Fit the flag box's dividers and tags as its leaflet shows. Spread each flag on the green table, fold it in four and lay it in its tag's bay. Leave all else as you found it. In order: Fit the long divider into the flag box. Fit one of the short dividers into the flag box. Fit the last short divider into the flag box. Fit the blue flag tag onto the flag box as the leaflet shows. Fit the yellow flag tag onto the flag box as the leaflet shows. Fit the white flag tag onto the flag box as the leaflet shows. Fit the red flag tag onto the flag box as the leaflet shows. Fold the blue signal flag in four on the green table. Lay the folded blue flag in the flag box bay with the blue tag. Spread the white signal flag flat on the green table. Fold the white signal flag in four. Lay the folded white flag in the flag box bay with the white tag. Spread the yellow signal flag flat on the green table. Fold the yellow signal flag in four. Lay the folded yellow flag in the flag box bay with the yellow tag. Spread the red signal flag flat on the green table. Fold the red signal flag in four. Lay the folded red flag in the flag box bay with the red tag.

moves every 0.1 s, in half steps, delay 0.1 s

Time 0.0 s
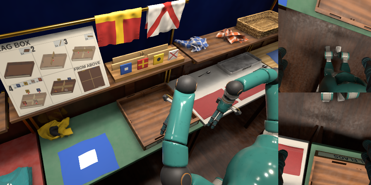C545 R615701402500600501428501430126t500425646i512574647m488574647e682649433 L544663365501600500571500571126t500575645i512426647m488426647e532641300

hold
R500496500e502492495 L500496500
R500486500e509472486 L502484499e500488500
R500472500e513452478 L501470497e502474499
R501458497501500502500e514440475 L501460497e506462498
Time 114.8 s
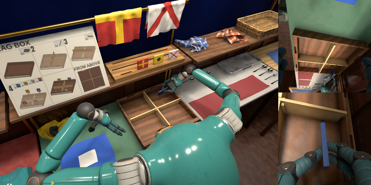C545 R551727482438579501454462580002t500491645i512509646m488509646e642688430 L471693384536586535434497575126t500575645i512426647m488426647e415674305

R490496487521510492500
R491496488518512486500
R492498490518512485500
R492498490517514483500
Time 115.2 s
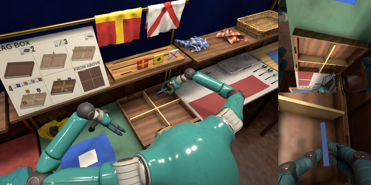C545 R549726479445581518456453576002t500491645i512509646m488509646e645686429 L471693384536586535434497575126t500575645i512426647m488426647e415674305

R492498490515514483500
R492498490515514483500
R492500490517514483500
R492500490517514483500
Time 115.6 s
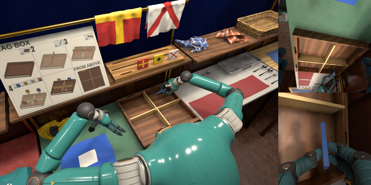C545 R548725478458584534458449575002t500491645i512509646m488509646e641685432 L471693384536586535434497575126t500575645i512426647m488426647e415674305

R491500493517514483500
R491500493514514482500
R492498495512514480500
R491498499507512478500
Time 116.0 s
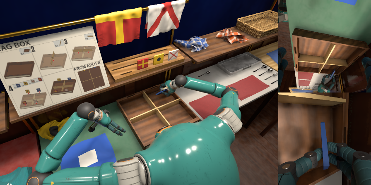C545 R546725476473584548459445573002t500491645i512509646m488509646e634687435 L471693384536586535434497575126t500575645i512426647m488426647e415674305

R490498502504512477500
R490498502503512475500
R491498504503512475500
R491498504503512475500
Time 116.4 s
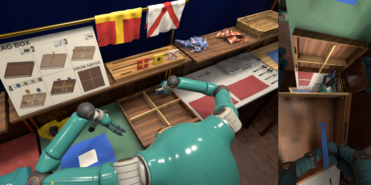C545 R545724477492585552456450575002t500491645i512509646m488509646e621687440 L471693384536586535434497575126t500575645i512426647m488426647e415674305

R490500502503514475500
R490500502505514474500
R491500504503512475500e442482516
R489498504504512477500e444468517
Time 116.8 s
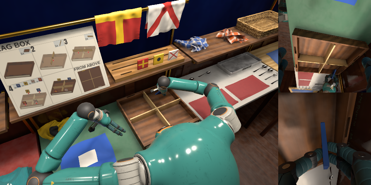C545 R543724478513583555455456578002t500491645i512509646m488509646e608686444 L471693384536586535434497575126t500575645i512426647m488426647e415674305

R490498506501512476500e444464515
R490500508497510475500e443466513
R489500511494506474500e444466511
R488500513492506475500e443466507
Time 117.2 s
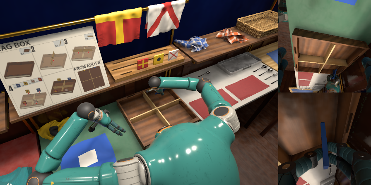C545 R541724479532579553454464581002t500491645i512509646m488509646e596679447 L471693384536586535434497575126t500575645i512426647m488426647e415674305

R488496513493506477500e446466504
R489500511494504479500e451470500
R492500507494504483500e461476498
R494498507496504489500e471482498
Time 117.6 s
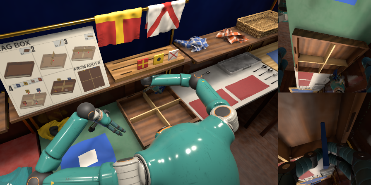C545 R539724482547574548452476584002t500491645i512509646m488509646e585672447 L471692384536586535434497575126t500575645i512426647m488426647e415674305

hold
hold
hold
hold
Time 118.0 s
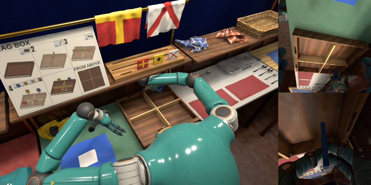C545 R539723482551573546452479585002t500491645i512509646m488509646e583671447 L471692384536586535434497575126t500575645i512426647m488426647e415674305

R501502502
R503502503 L503500501 B500501500
R506500504 L506500504 B500503500
R508500505 L508500505 B500505500
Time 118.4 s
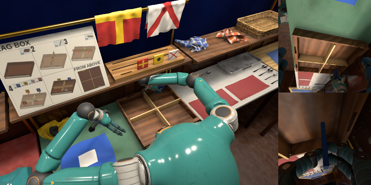C545 R539724482551573546452479585002t500491645i512509646m488509646e583671447 L471693384536586535434497575126t500575645i512426647m488426647e414674306

R511500506 L511500506 B500507500
R516500509 L516500509 B500509500
R519500510 L519500510 B500511500
R521500511 L521500511 B500513500
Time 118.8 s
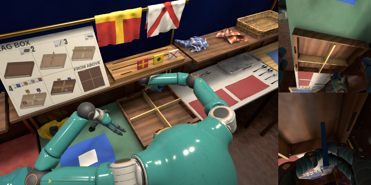C545 R539724483550573546452479585002t500491645i512509646m488509646e583671445 L471693384536586535434497575126t500575645i512426647m488426647e411675308

R522498513 L524500512 B500514500
R525498514 L525500514 B500515500
R527500515 L527500515 B500515500
R527500515 L528500517 B500516500
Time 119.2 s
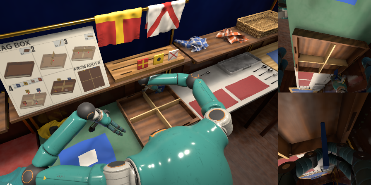C545 R539724482551573546452479585002t500491645i512509646m488509646e583670443 L471693384536586535434497575126t500575645i512426647m488426647e406675313

R527500515 L527500515 B500516500
R527500515 L525500516 B500516500
R527500515 L527500513 B500515500
R525500514 L527498513 B500514500
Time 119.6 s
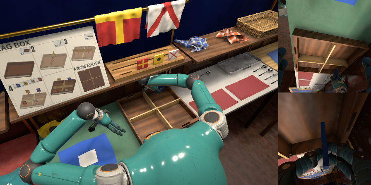C545 R539724482551573546452479585002t500491645i512509646m488509646e582670440 L471693384536586535434497575126t500575645i512426647m488426647e401676317

R524500512 L525500514 B500513500
R521500511 L522500513 B500512500
R519500510t500524486m500477488 L517500511 B500511500
R514500509 L516500509 B500509500
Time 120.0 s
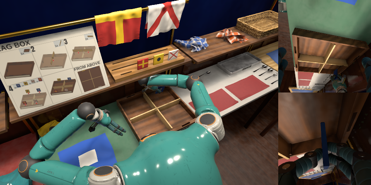C545 R539724482551573546452479585002t500491645i512509646m488509646e581669437 L471693384536586535434497575126t500575645i512426647m488426647e398676321

R512500508e509490501 L511500506 B500507500
R508500505 L508500505 B500505500
R505500502 B500503500
R503500501 L503500501
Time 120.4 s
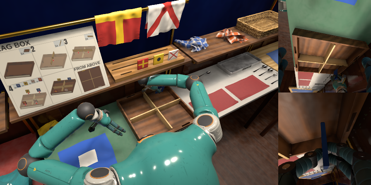C545 R539724482551573546452479585002t500491645i512509646m488509646e581668436 L471693383536586535434497575126t500575645i512426647m488426647e397677322

hold
hold
hold
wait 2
Re503522497
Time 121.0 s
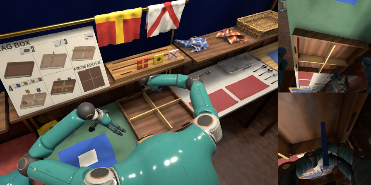C545 R539723482551573546452479585002t500491645i512509646m488509646e581668436 L471693384536586535434497575126t500575645i512426647m488426647e397677322

Re504540494
Re503544492
Re501540491
Re499540492
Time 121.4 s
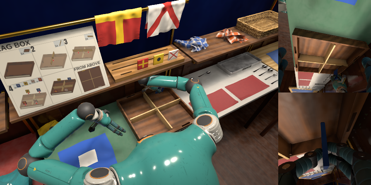C545 R539723482550573546453479586002t500491645i512509646m488509646e581676435 L471693384536586535434497575126t500575645i512426647m488426647e397676322

hold
hold
hold
hold
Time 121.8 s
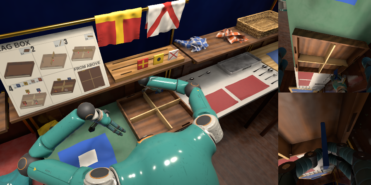C545 R539723482550573546452479585002t500491645i512509646m488509646e581679434 L471692384536586535434497575126t500575645i512426647m488426647e397677323

hold
R499500503499500498500
R496500506497500497500
R495500508496500495500e486488503
R493500509496500495500e482484505
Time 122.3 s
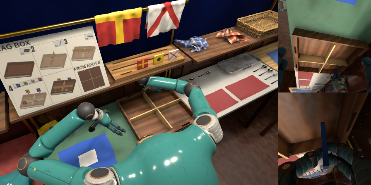C545 R538724483552573545452481586002t500491645i512509646m488509646e579678435 L471693384536586535434497575126t500575645i512426647m488426647e397677323

R494500511496500495500e482484503
R494500511496500495500e482488503
R493498509496500495500e481488501
R493500509494500496500e481490501
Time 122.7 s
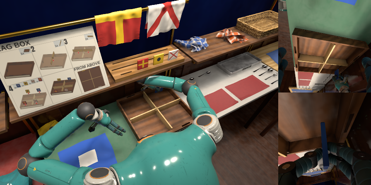C545 R537724485555572543452486586002t500491645i512509646m488509646e575676435 L471693384536586535434497575126t500575645i512426647m488426647e397677322

R494498511494500496500e481488501
R493504509496498495500e479492502
R494500511496498495500
R494498511496500495500
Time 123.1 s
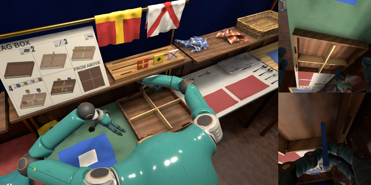C545 R536724487557572540451491586002t500491645i512509646m488509646e571674435 L471693384536587535434497575126t500575645i512426647m488426647e397677322

R493500509496500495500
R493500509497500497500
R495500510497500497500
R494500511497500497500
